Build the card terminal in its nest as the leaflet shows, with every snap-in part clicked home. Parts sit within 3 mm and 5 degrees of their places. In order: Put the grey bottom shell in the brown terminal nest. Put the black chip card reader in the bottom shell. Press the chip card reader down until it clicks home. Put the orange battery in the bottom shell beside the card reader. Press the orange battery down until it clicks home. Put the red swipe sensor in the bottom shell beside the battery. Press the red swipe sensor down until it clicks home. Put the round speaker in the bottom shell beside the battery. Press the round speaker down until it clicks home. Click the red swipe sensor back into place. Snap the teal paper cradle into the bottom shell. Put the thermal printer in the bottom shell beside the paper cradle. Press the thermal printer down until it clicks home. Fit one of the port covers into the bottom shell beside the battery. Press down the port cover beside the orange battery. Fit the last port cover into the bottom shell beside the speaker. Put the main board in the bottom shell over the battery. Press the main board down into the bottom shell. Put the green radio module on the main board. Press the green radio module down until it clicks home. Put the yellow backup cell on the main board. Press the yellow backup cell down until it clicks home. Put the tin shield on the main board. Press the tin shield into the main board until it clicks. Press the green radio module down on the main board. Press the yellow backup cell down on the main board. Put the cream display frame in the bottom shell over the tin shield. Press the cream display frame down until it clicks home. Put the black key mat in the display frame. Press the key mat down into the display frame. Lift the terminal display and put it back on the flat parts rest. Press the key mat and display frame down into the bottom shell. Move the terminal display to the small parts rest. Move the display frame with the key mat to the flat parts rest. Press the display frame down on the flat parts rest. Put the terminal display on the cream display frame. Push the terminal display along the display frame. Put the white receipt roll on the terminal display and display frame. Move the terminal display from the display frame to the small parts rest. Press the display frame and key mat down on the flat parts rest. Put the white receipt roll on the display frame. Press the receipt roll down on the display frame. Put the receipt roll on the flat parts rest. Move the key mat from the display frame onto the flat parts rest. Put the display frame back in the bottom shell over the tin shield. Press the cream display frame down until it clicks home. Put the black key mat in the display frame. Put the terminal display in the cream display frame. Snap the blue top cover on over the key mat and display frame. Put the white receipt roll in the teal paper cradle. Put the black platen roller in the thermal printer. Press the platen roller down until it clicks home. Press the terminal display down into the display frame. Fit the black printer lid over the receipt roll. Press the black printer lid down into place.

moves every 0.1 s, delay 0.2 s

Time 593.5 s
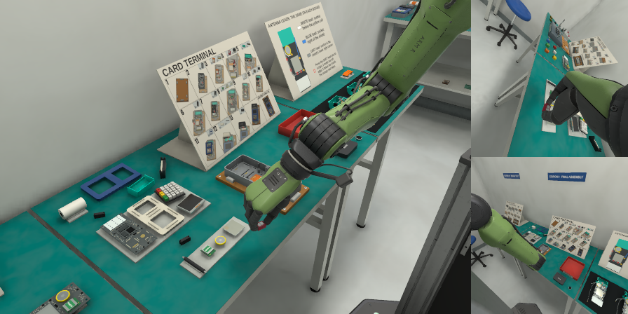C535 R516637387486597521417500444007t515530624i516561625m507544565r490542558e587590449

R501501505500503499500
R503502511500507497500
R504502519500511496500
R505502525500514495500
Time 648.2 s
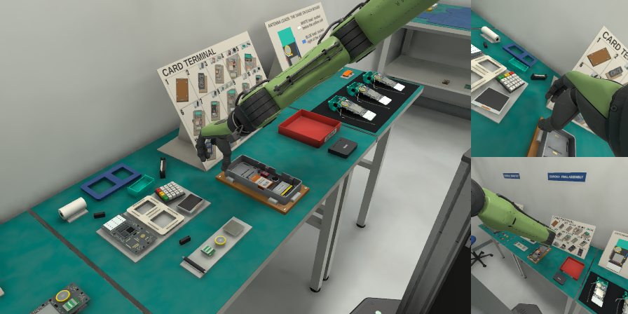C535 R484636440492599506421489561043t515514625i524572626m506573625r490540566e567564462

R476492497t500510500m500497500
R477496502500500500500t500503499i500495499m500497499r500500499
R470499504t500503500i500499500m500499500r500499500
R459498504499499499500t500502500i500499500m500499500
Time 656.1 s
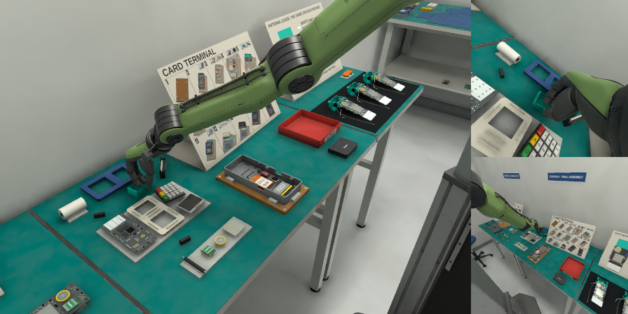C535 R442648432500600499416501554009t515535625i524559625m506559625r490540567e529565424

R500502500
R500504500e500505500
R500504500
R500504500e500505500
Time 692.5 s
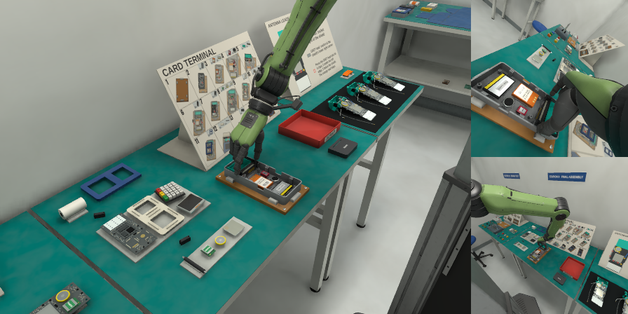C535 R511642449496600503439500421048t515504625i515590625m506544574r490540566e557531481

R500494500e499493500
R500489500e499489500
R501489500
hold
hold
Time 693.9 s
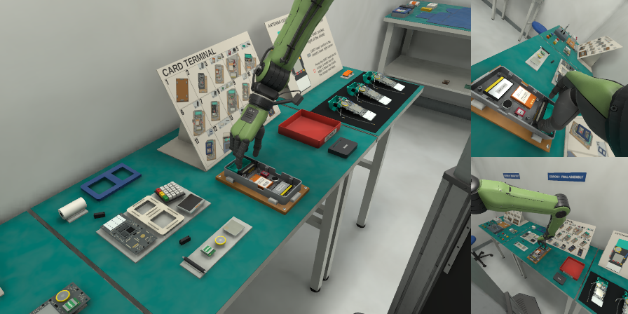C535 R511639449496600503439500421037t515511625i515582625m506544574r490540566e558528481

Rt500504499i500495499r499500500
Rt500501500i500501500r500500499
Rt500504500i500494500
Rt500510500i500496500
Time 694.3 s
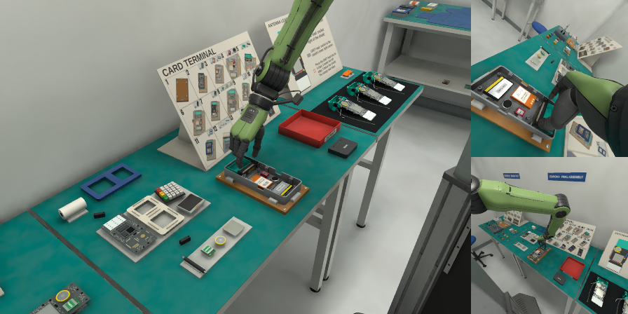C535 R511639449496600503439500421030t515515625i515577625m506544574r490540566e558528481

Ri500495500r500500501
Rt500504500i500495500
Rt500502500
Ri500498500
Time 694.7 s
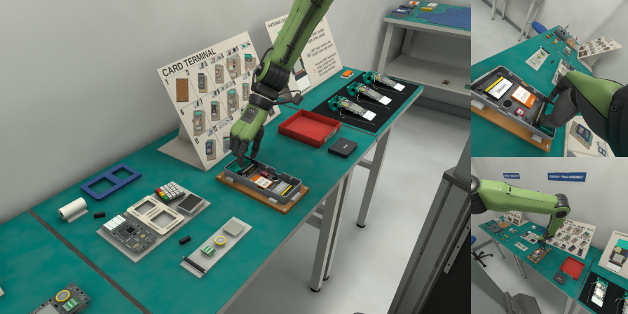C535 R511639449496600503439500421019t515524624i515572625m506544574r490540566e558528481

Rt501511498i501491498m500500498r500500498
Rt500502499i500497499m500500499r500500499
Rt500508498i501491498m500500498r500500498
Rt499501501i499500501m500500501r500500501
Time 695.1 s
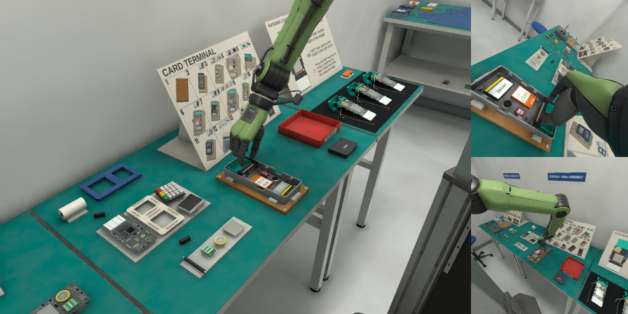C535 R511639449496600503439500421012t516528624i516567625m506544574r490540566e558528481

Rt499500501i499500501
Rt499500501i499500501
Rt500503500i500497500
Rt500504500i500496500
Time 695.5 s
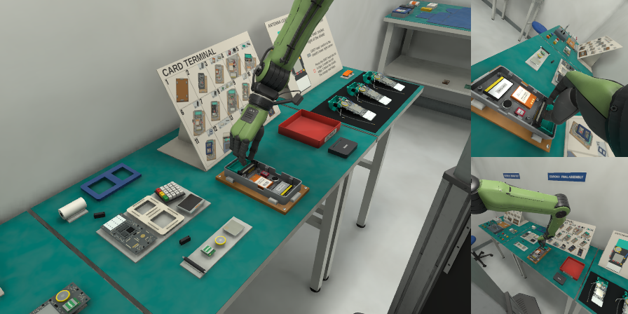C535 R511639449496600503439500421007t515532624i515564625m506544574r490540566e558528481

Rt500504500i500496500
Rt500503500i500496500
Rt501504499i501496499
Rt501514495i502486495m500500498r500500498
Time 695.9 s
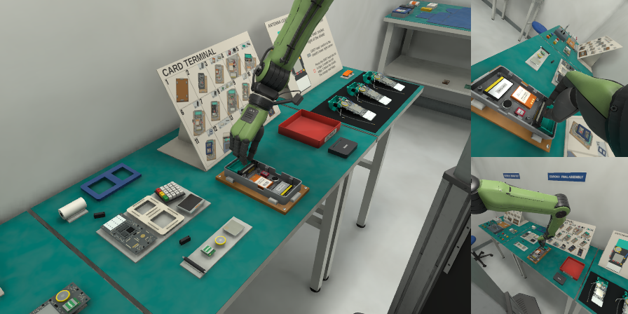C535 R511639449496600503439500421001t515536624i516559625m506544574r490540566e558528481

Rt500501500i500499500m500500501r500499500
Rt500508497i501492497m500500499r500500498
Rt502517493i503483492m500500497r500500497
Rt500498501i500502501m500500501r500500501
Rt501506498i500494498m500499500r500500501
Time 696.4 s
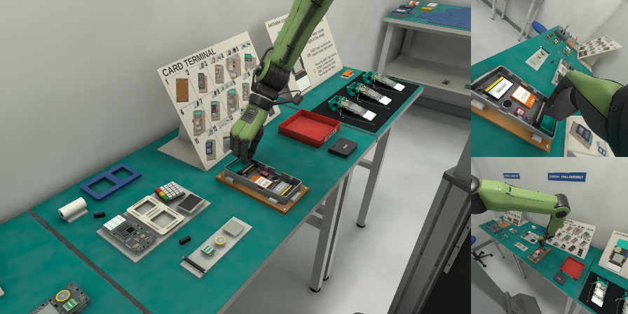C535 R511639449496600503439500421000t515541623i517553624m506544574r490540565e558528481

Rt502515494i501485493m500500497r500501498
Rt500496501i499503501m500500501r500500501
hold
Rt499495502
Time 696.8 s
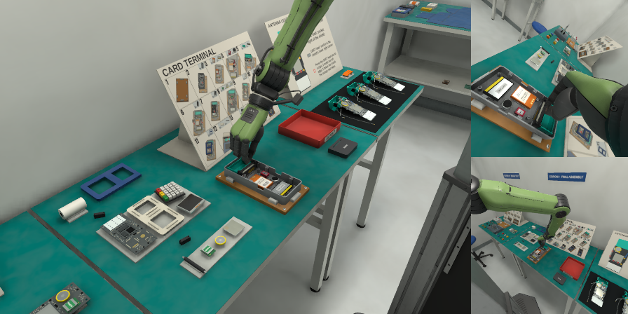C535 R511639449496600503439500421000t516542623i520552624m506543572r490540564e558528481

hold
R500501499
hold
R500502500
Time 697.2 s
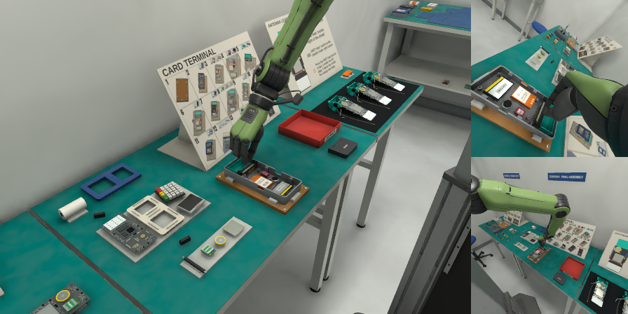C535 R511639449496600503439500421000t515537624i517556625m506543574r490540566e558528481

R500503500
R500504500
R500504500
R500504500
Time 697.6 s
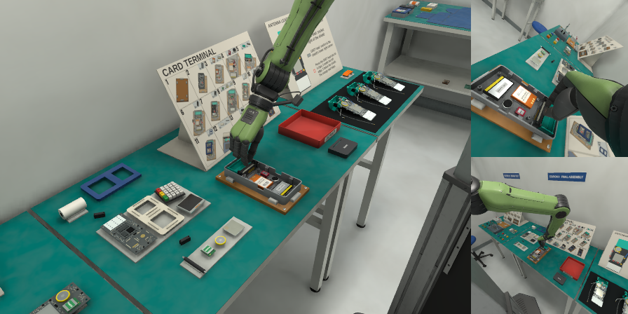C535 R511640449496600503439500421000t515537625i517556625m506543574r490540566e558529481

R500504500
R500505500e498504500
R500505500
R500505499
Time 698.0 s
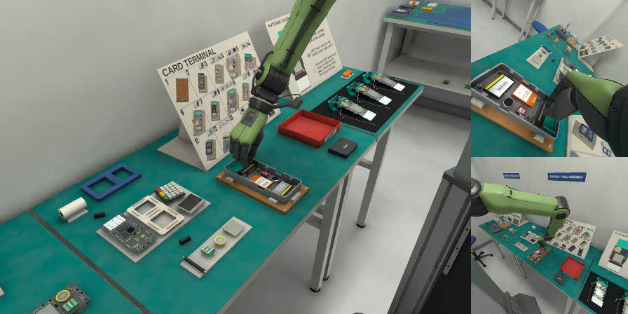C535 R511642449496600503439500421000t515537625i517556625m506543574r490540566e558530481

R500504499
R500504500
R500500500e501500500
R500500501i499501501
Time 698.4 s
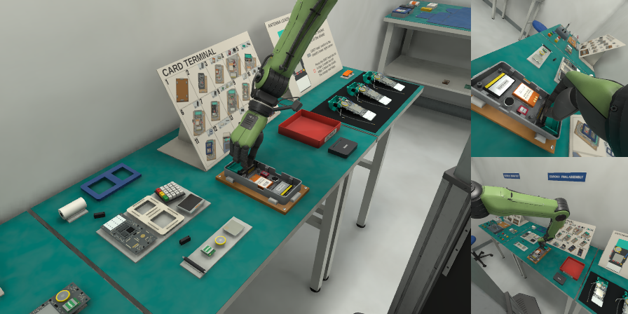C535 R511643449496600503439500421000t514537625i517556625m506543574r490540566e557532481

Rt501500500
hold
hold
R500499500
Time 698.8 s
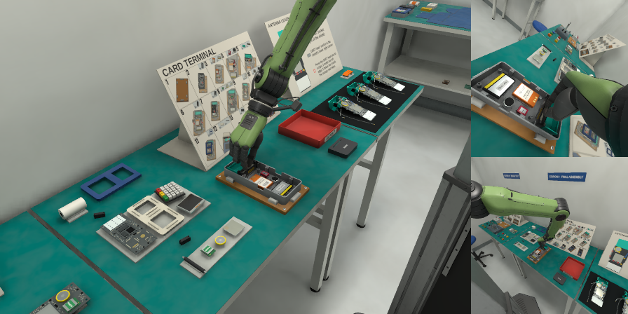C535 R511643448496600503439500421000t514537625i516555626m506543574r490540566e557532481

R500493500e501493500
R500485500i500501500e500484500
R501478500e500479500
R501479500e500480500
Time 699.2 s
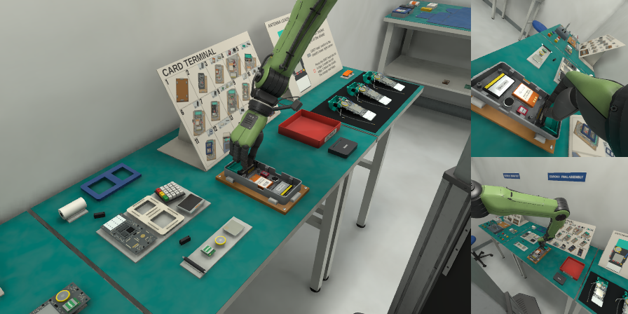C535 R511642449496600503439500421000t515537625i516556626m506543574r490540566e557531481

R501486500
hold
hold
hold
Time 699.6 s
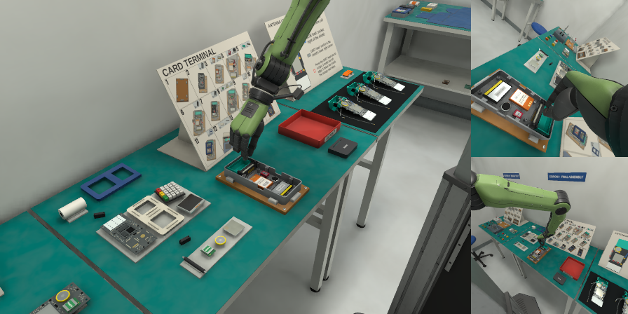C535 R511635449496600503439500421000t515537625i516556626m506543574r490540566e558523481

hold
hold
B499500503
B494500515
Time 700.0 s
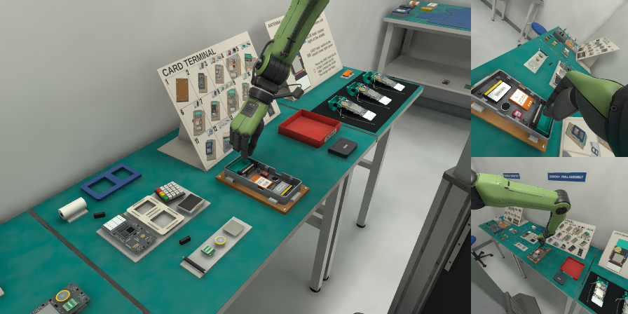C535 R511635449496600503439500421000t515537625i516557626m506543574r490540566e558523481

B487500532
R500499499 B481499550
B476499563
B473498570
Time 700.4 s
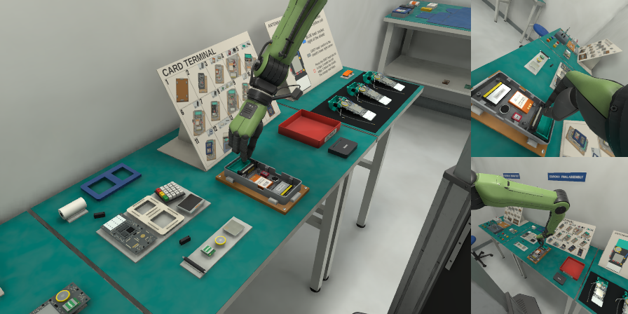C535 R510635446496600503442500419000t515537625i516557626m506543574r490540566e556523480

B473498571
B475498568
B478498557
B483499543
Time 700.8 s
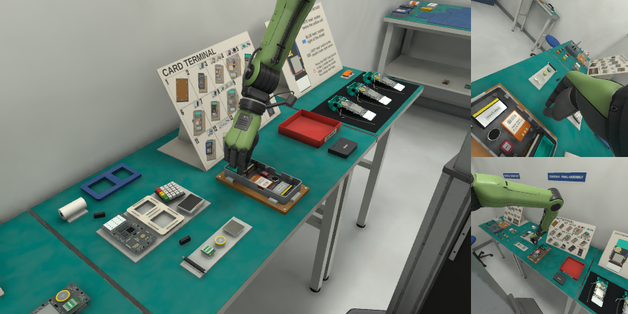C535 R507634431495600502458500409000t515537625i516557626m506543574r490540566e545523473

B490499525
hold
R500501501
hold
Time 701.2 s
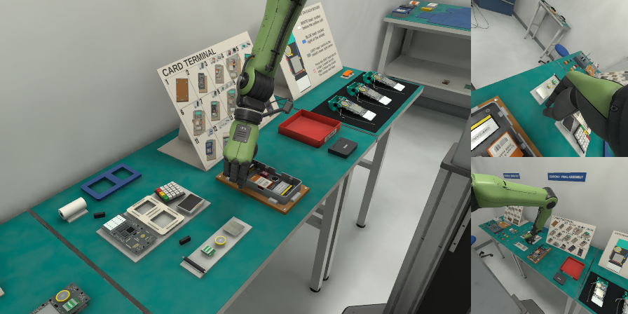C535 R507634420495600502470500404000t515537625i516557626m506543574r490540566e539523467

R500500500
hold
hold
hold
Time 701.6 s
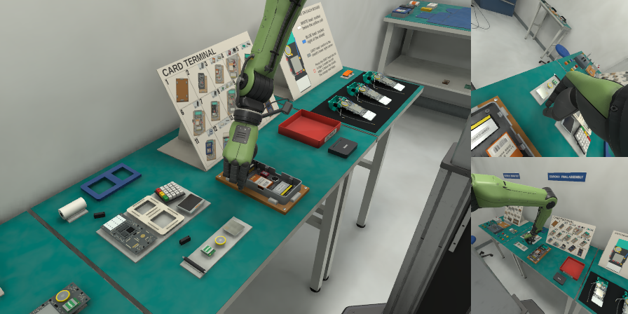C535 R507635420495600502470500404000t515537625i516557626m506543574r490540566e539523467

hold
Rt500499500i500502500 B500500500
Rt500490502i500513502m499501509
Rt500473503i500528503m498512533
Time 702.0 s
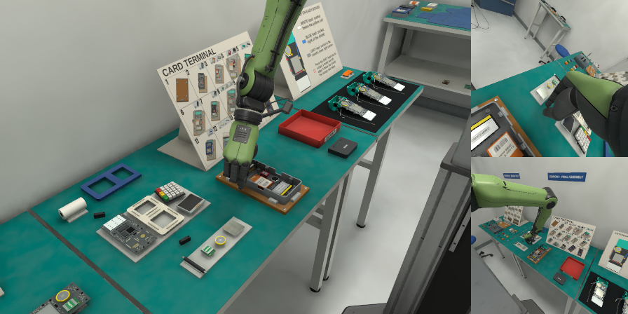C535 R507635420495600502470500405000t515537625i516557626m506543574r490540566e539523467

Rt500461500i503537500m499540547
Rt500463496i505530497m500552537
Ri506521496m502546516
Rt500489497i505512497m502526502
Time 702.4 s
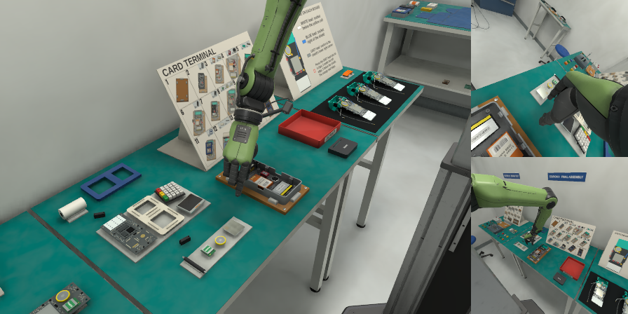C535 R507635420495600502470500405045t515511628i517585629m504557610r490540566e539523467

Rm501512499
hold
hold
hold
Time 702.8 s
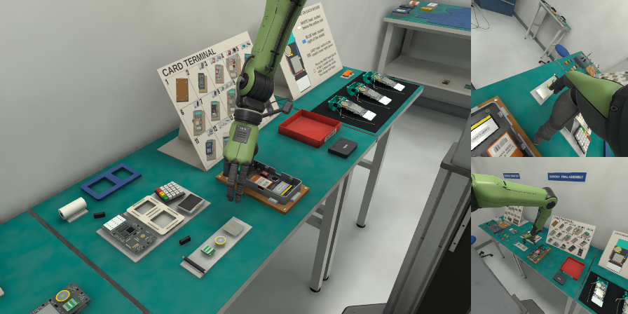C535 R507635420495600502470500405096t515489623i523605624m506604625r490540566e539523467

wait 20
R495500499500503501500t500504501i500499500m500499500
R488501498501507502500t500507501i500496501m500495500
R481501497501511504500i500494501m500494500
R477502496502514505500t500507500i500493500m500494500
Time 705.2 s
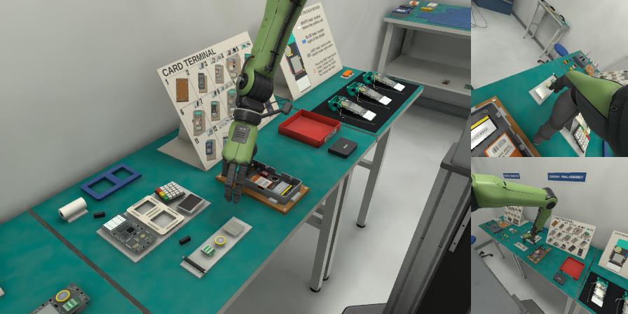C535 R505635420494600502468500405096t515490623i524604625m506605625r490540566e539524467

R476501495502516505500t500504500i500495500m500494500
R476500494501517505500t500506500i500496500m500494500
R476499494500516505500i500495500m500495500
R477498495500516505500t500505500i500498500m500498500
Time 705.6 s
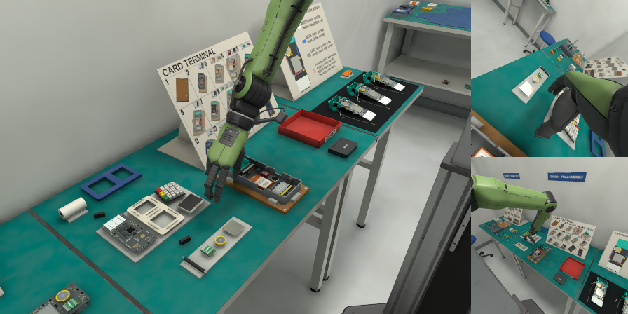C535 R496635418489599506449499414083t515498624i524596625m506597625r490540566e541528467

R479497495500517504500t501514501i500494501m500494500r500501498
R480497495500517504500t500507500i500495500r500501500
R481497495500516504500t500504500i500496500m500495500r500500501
R482497495499516504500t500503500i500495500m500495501
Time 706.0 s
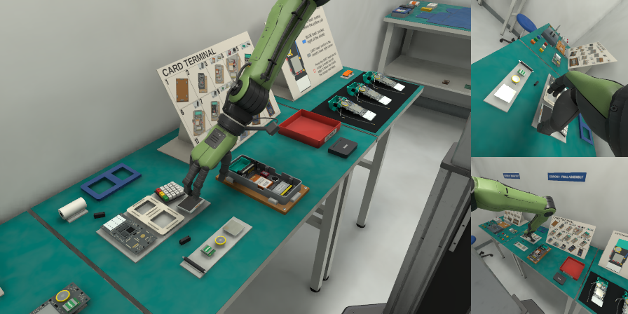C535 R486634415485598509430496429066t515509625i523590626m506591625r490541565e542533466

R483497496499517503500i500496500m500495500
R483496496499517503500t500504500i500493500m500492500
R484496496498516503500t500503500i500491500m500495500
R485496495498516503500t500503500m500492500
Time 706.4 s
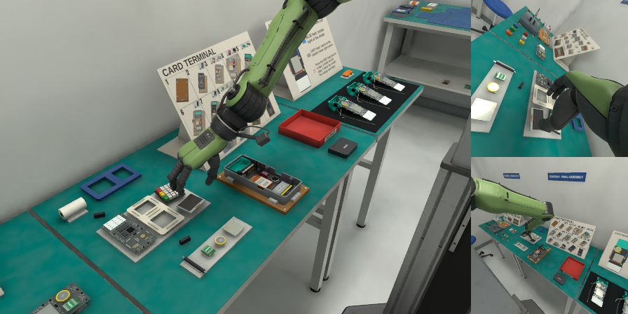C535 R479633413482598512415491448056t515513625i523584626m506584625r490540566e544539463

R487495495498517502500t500503500i500495500m500495500
R488494495498517502500t500507500i500494500m500495500
R489494495497517502500t500509500i500494500m500495500
R489494495497516502500i500494500m500495500
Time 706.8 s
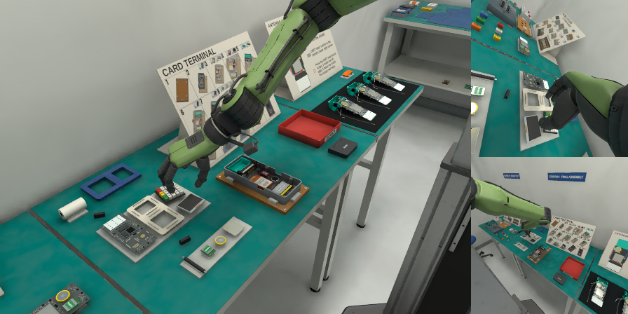C535 R473631411482598513406487470044t515516625i523576626m506576625r490540566e545545460

R491493495497516502500i500494500m500495500
R492492495497517501500t500504500i500494500m500491500
R494492494497517501500t500504500i500493500m500495500
R495492493497516501500t500505500m500495500
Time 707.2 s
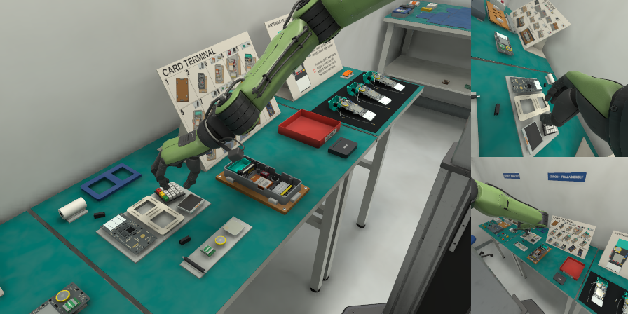C535 R469629408483598513402484493029t515524625i523567626m506569625r490540566e545550456

R496492493497516501500t500505500m500497500
R497493493497516500500t500502499i500498499m500498499
R499493492496517500500t500511497i499494498m500494498r500500498
R501492491496517500500t500504499i500498499m500498499r500500499
